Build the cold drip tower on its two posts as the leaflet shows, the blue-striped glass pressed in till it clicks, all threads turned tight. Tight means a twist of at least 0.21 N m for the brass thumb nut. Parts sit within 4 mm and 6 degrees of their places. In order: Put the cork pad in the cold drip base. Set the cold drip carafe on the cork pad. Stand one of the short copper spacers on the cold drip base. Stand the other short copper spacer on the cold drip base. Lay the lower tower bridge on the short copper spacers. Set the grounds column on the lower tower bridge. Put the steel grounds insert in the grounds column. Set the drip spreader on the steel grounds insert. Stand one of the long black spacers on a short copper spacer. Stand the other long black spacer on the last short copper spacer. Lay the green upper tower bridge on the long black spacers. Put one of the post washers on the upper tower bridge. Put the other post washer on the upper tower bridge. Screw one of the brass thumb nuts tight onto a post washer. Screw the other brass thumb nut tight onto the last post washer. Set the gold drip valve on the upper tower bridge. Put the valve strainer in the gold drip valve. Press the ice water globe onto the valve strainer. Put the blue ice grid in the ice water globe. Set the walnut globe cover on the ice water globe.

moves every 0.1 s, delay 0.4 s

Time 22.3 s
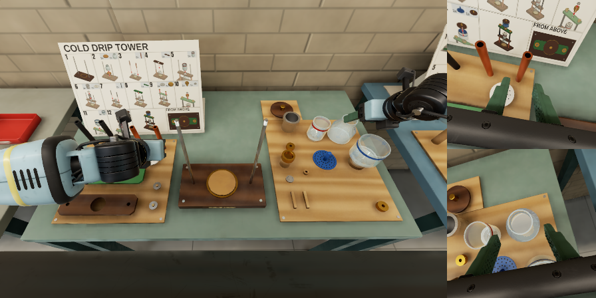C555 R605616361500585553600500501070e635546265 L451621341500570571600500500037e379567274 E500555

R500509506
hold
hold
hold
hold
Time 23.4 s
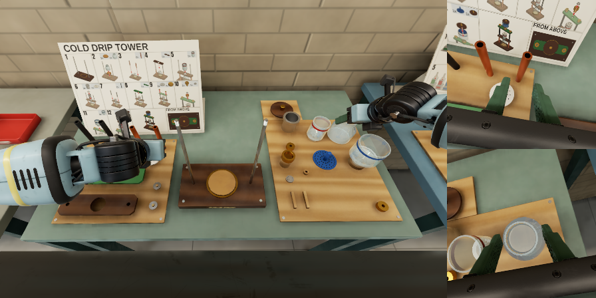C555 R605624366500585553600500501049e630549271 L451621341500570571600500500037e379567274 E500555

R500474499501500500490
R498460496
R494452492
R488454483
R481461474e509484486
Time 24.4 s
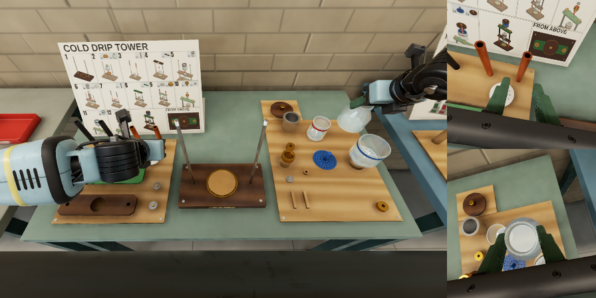C555 R597597355500584554600499501047e637539261 L451621341500570571600500500037e379567274 E500555

R463513465
R463515466e493505512
R462516467e489505518
R461516468
R460517469499500500500
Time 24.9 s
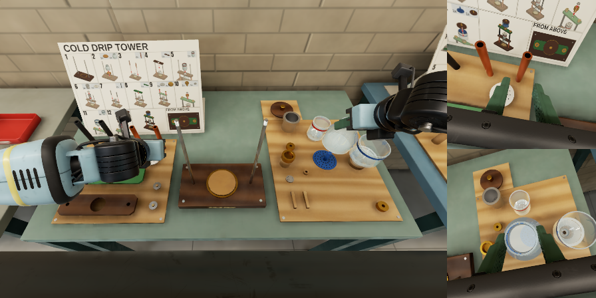C555 R577599335500584554600499501047e638541260 L451621341500570571600500500037e379567274 E500555

R460517470
R459515471
R458513472
R456511474e458517537
R454508476e451517537
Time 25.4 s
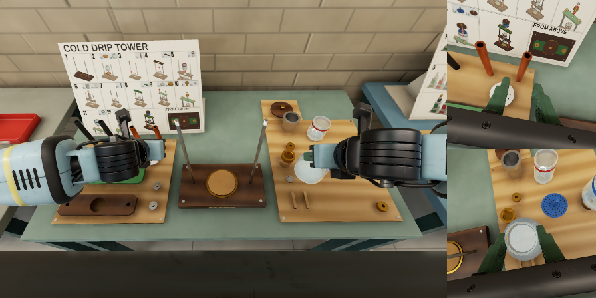C555 R556608318500584554600499501047e629547273 L451621341500570571600500500037e379567274 E500555

R453505479e446518533 L500501501
R451501485e443516529 L499506506
R450497493 L499512513500499499500
R451495505 L499518517
R454494518 L499518519
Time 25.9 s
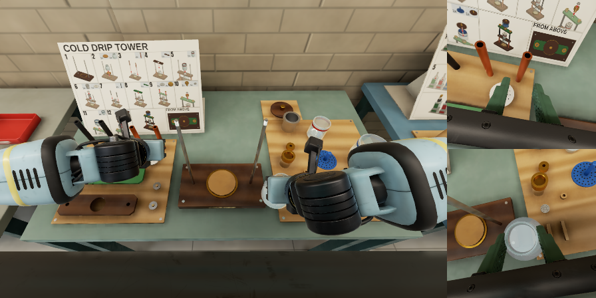C555 R531614304501584554600499501047e605557292 L451621341500571571600500500037e379567274 E500555

R462497529 L499517517
R470500535 L500515515
R480502530 L500512512
R488502521 L500508509e505500505
R495501511 L500505505
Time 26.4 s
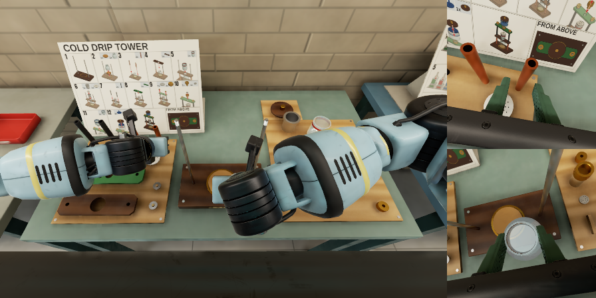C555 R506612309501585553600499500047e579559301 L450629350500571571600500501037e383571276 E500555

R499500504 L500501502
hold
hold
hold
R501501500
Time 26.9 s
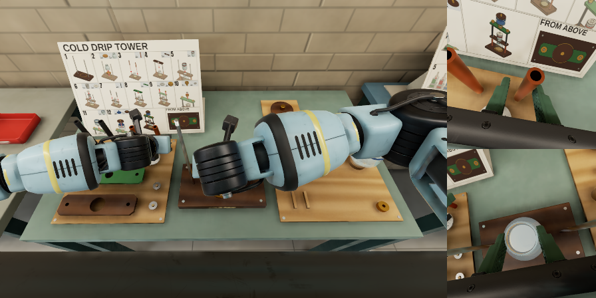C555 R500613319500584554600499501047e575558302 L450633354500570571600500501037e385571278 E500555

R501504499
R501505499
R500505499
R500505499
R501505499
R501504500
R500504500
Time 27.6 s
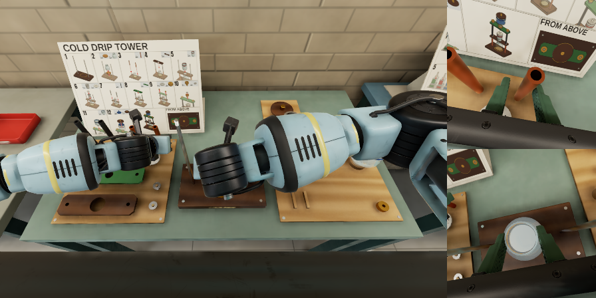C555 R500615319500584554600499501047e575559302 L450633354500570571600500501037e385571278 E500555

R500505500
R500505500
hold
hold
hold
